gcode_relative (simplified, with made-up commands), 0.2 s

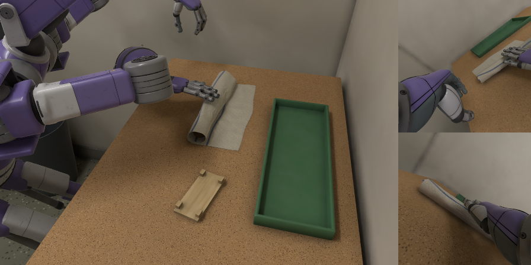R 505 67 0, 41 -18 -89, 82 -35 45, 30, tips 55 104 74, 27 143 97, 5 154 102, -17 145 98. L 530 308 152, 0 0 -100, -92 40 0, 42, tips 15 -18 125, 21 -75 125, 4 -75 125, -13 -76 121. Camera 421 -808 604, 10 78 -62, 99 -13 0

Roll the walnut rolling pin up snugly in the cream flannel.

T1 G91 G1 X3.1 Y-2.2 Z-10.1 A0.0 B0.0 C0.0 S30.0
T2 G91 G1 X0.0 Y0.0 Z0.0 A0.0 B0.0 C0.0 S42.6
